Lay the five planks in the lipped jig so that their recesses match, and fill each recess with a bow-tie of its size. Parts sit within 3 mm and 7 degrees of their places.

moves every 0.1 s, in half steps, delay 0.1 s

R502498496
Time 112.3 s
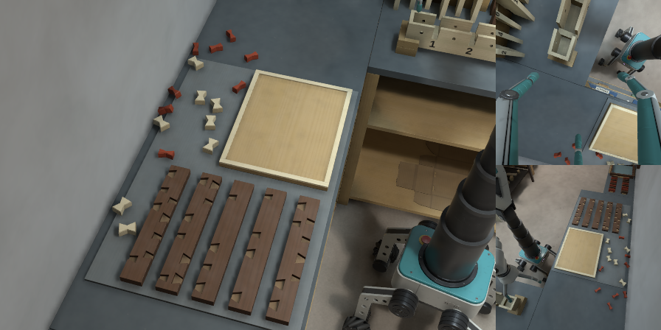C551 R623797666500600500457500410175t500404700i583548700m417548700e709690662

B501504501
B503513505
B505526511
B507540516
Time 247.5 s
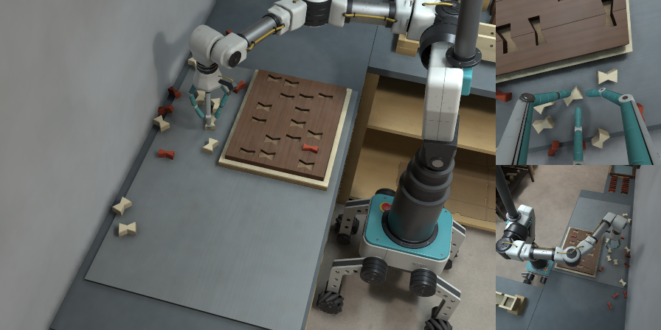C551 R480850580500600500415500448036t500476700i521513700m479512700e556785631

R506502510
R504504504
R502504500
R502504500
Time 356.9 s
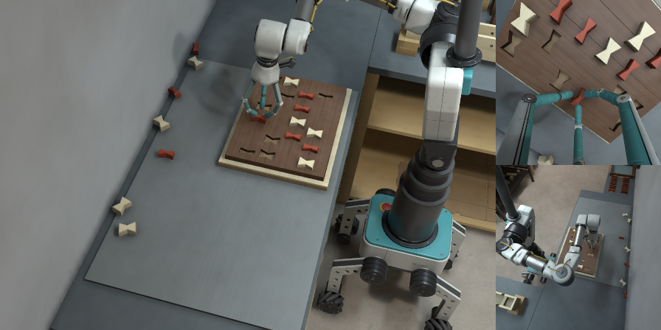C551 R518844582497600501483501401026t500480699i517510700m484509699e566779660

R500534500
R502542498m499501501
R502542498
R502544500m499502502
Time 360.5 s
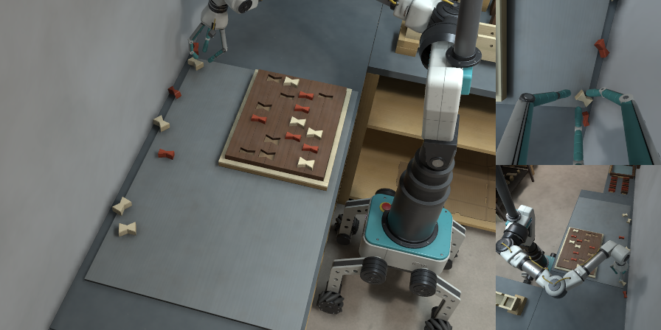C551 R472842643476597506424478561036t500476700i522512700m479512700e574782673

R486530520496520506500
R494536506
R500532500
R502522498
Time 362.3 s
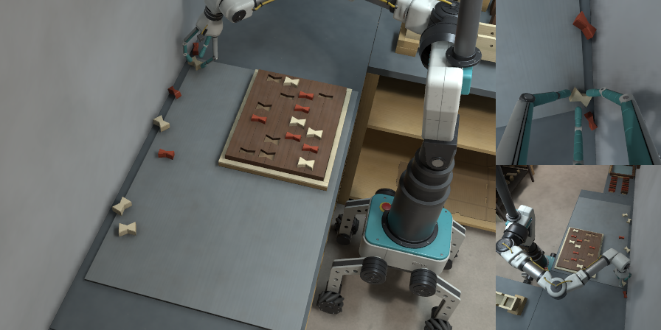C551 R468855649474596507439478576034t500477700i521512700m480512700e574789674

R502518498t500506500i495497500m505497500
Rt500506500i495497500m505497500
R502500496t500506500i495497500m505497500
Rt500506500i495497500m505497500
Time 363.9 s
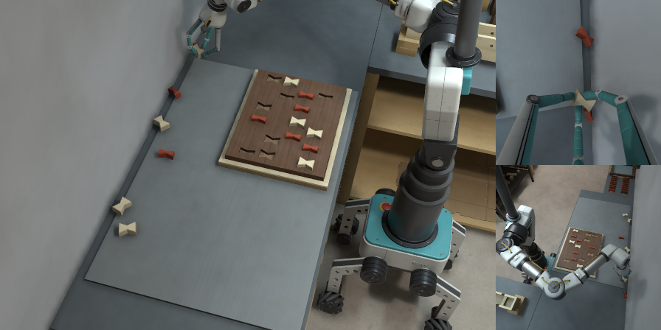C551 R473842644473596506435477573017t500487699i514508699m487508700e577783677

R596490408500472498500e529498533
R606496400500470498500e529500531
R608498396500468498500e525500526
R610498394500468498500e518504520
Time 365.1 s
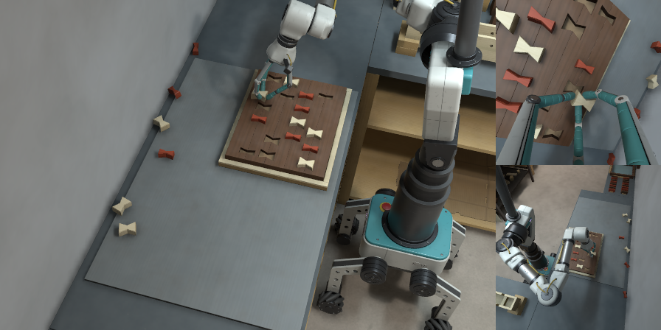C551 R523843595473596493408477532017t500487699i514508699m487508700e582784682

R514524486
R504520496
R502512498
hold
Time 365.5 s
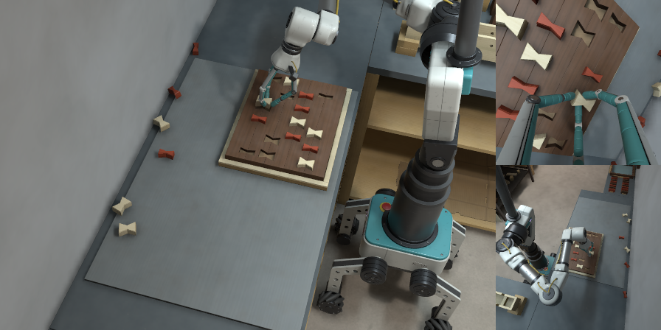C551 R524846594474596492408477531017t500487699i514508699m487508700e581786682

R502500498
hold
Rt500509497i485493494m515492494
hold
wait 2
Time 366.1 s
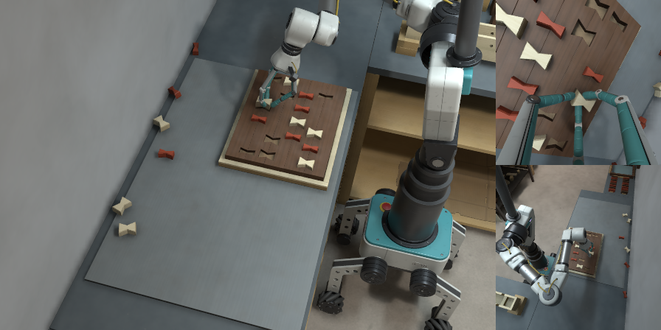C551 R524847594474596492408477531017t500487699i513508699m487508700e582787682

R500498498500498498500
R500498496502496496500
R500504496
R500510496
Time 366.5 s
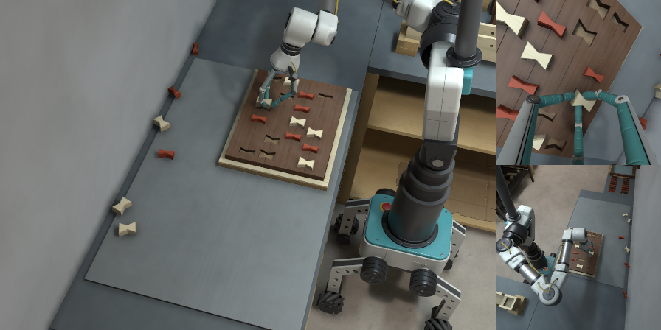C551 R524847594475597492407479530017t500487699i513508699m487508700e581787682

R502512498500498498500
R502510498
Re504498504
hold
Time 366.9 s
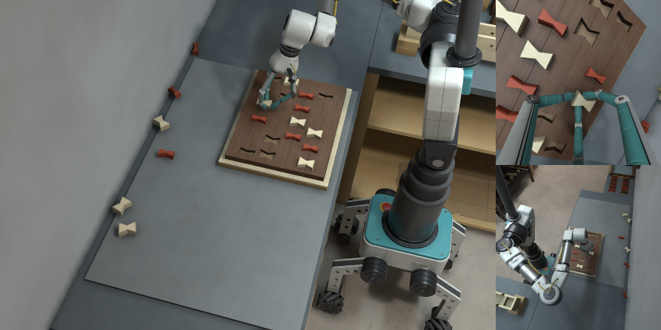C551 R524849594476597492407479529017t500487699i513508699m487508700e581787682

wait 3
Rt500504499i493496498m508496497
Rt500500501i500500501m500500501
Rt500499500i501500500m499500500
Rt500498500i501501500m499501500
Rt500497499i501501499m499501499
Rt500497500i502501499m498501499
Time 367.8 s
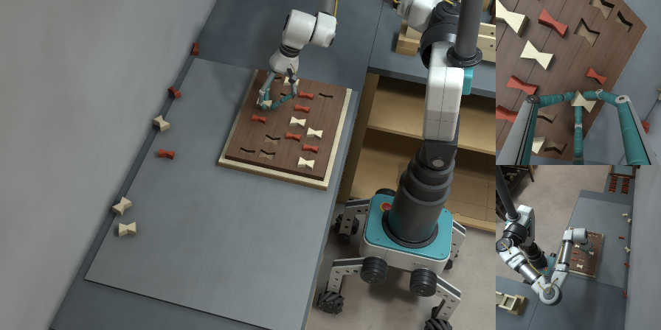C551 R524849594476597492407480529020t500486699i515509700m485509700e581787682

Rt500496501m498501500
Rt500496501i501500500m499500500
R502498498i499500500
R502494498t500495501
R502482498
R502468498502496500500
R500464498508478500500
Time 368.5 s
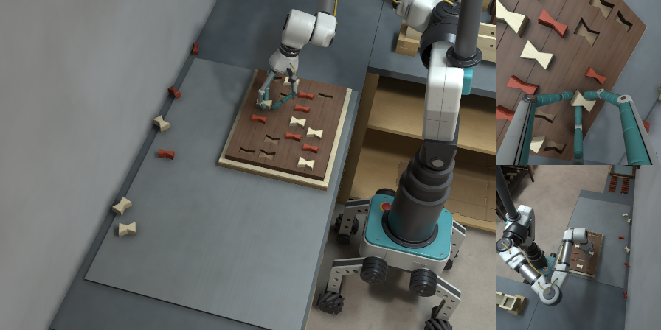C551 R524848594476597492406480529026t500481699i516510699m483510699e581786682

R496472500516444496500t500501500i501500501
R492484502522412492500
R490492504526388489500
R490496504526376489500i500499500e482480476
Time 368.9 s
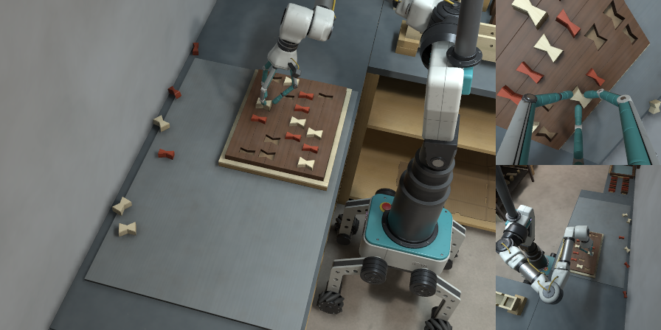C551 R524844594480598493402480502026t500481699i517510700m483510699e580782680

R490496504524370488500
R490496504520370486500
R490498504516372484500
R492500502512392486500
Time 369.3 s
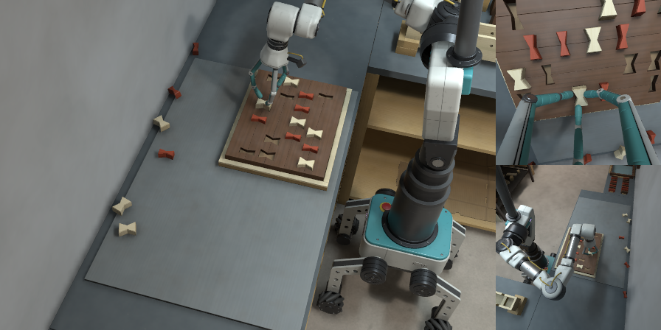C551 R523843596494600497434494425026t500481699i517510700m483510699e575780675

R494502500508424490500
R498510498504458496500
R500522500t500499500
R502536500500494500500
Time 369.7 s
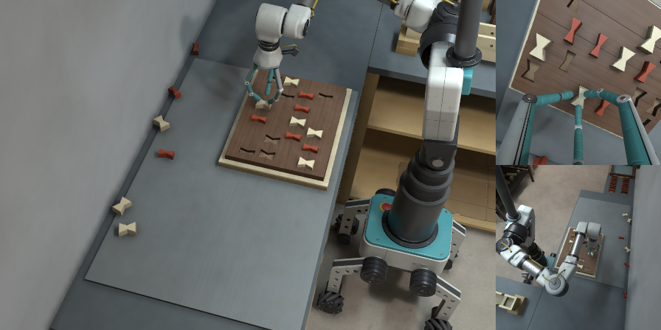C551 R522844597500600500471500404026t500481699i517510700m483510699e573780672

R502546500
R502554500i500501501e500524502
R502552500i500502502m500502503
R502542502m498503503
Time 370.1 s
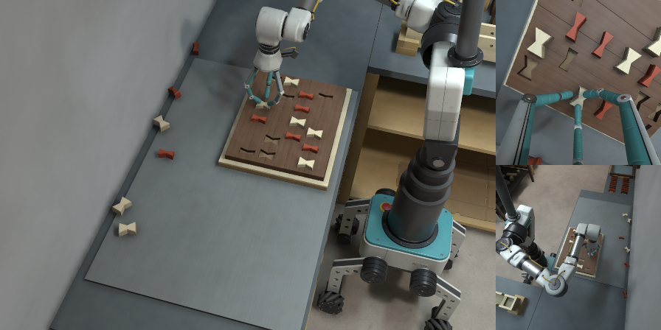C551 R521848596499600499474498404022t500480699i515507696m485507696e574782673

R504542502i503504505m497504505
Ri504505505m496505505
Ri505506506m495506506
R504542502504500496500i506507507m493507506
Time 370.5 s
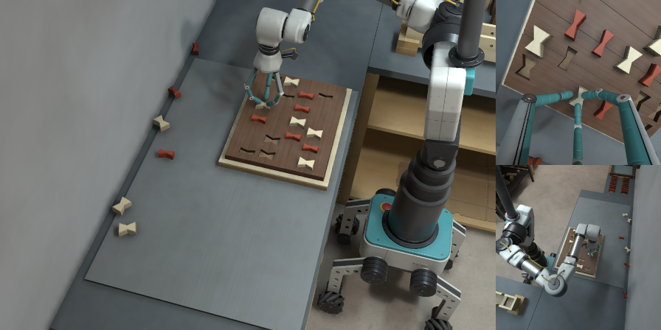C551 R521848596498600499474498404020t500480699i513506696m487506696e574782673

Ri508508507m492508507
Ri509508507m491508507
Ri511509508m490509507
Ri512509508m488509507
Ri513510508m487509507
Ri514510508m486510507
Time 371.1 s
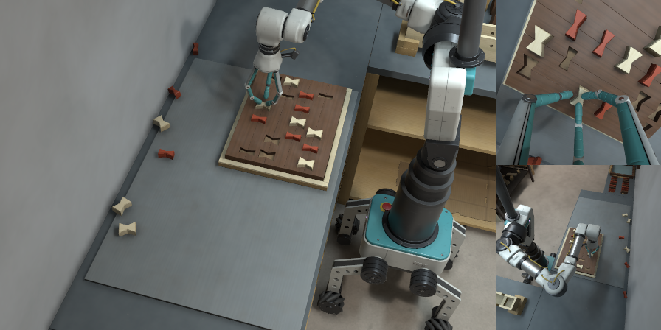C551 R521847596498600499474498403019t500480699i511508698m488508698e573782672

Ri516511508m485510507
R504542502t500499500i519512508m482511507
R504536500i521512508m481512507
R504522500t500496500i524514507m477513506
R504500500t500491500i532517506m470517505
R502480502t500487500i540521505m462520504
R496468508502498500500t500487500i542521501m462519501
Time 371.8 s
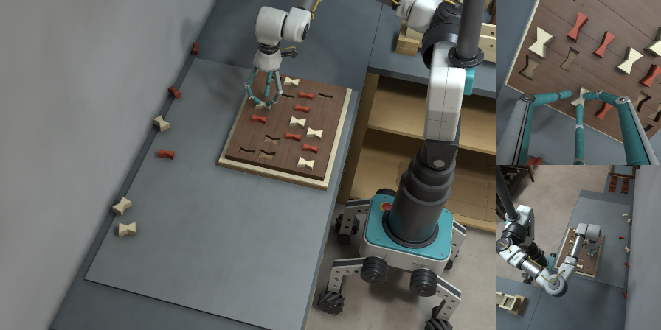C551 R521846597499600499474499404050t500473699i525516702m469520703e573782672

R481460528502492504500i508503497m498500497
R463470559502486506500t500496500i487492497m513492497
R444488587502478506500i482490498m517490498
R426496609504474506500i489494499e525504532
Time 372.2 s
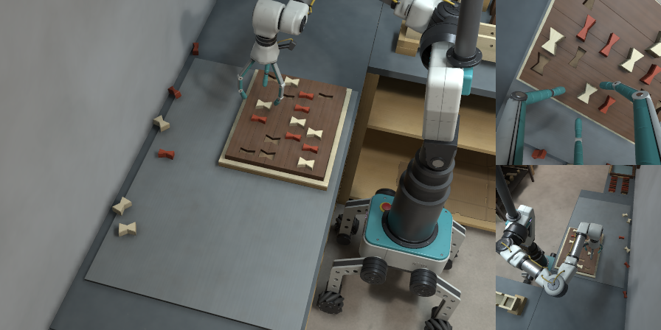C551 R518842601498600500478500402080t500462699i545526701m458525700e575779674

R418498620504470508500e523502528
R416498624506470510500i498499500e520502524
R414498624506468510500e518504520
R416500624506468510500
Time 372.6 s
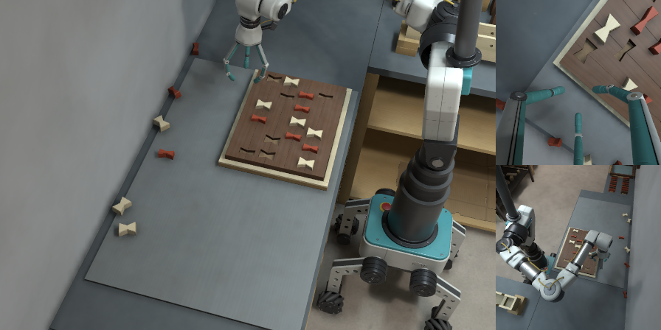C551 R504841622494600501494501400065t500462699i534520700m466520700e579780679

R414500626506468508500
R414500626506470510500
R414498624508470510500
R416498622508470510500
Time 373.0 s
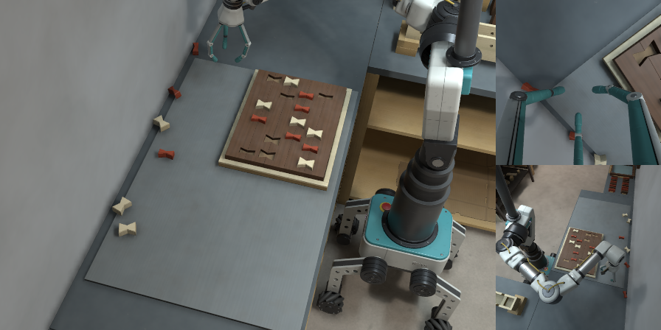C551 R489841644489599502513504401065t500462699i534520700m466520700e580780680

R422502612508470508500e475500472
R436508595508474508500e477500474
R453518571506482506500
R473530541506490506500
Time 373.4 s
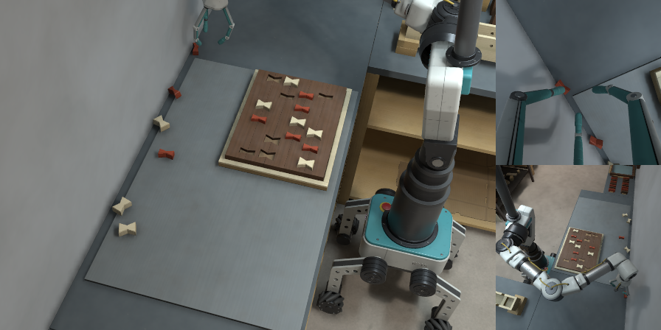C551 R475842664485599504530508405065t500462699i534520700m466520700e577780677

R486542518
R496548504502498502500
R500540500
R502528498
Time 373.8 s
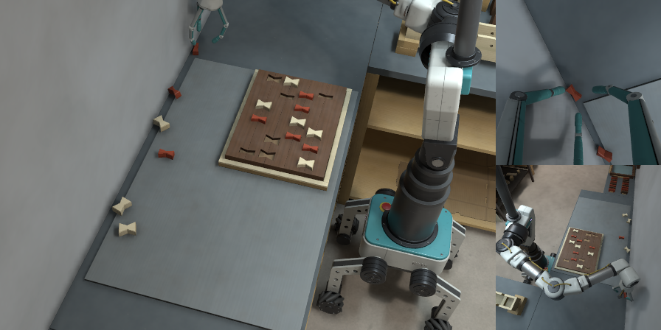C551 R470850670483598505534511407065t500462699i534520700m466520700e576785675

R502514496
R502504496
hold
hold
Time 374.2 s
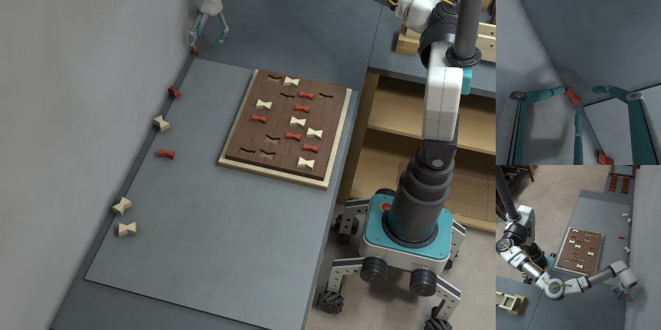C551 R470853670482598505534511407065t500462699i534520700m466520700e576786676

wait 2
R502498498
R502498500
R500504500
R498510502
R496522502
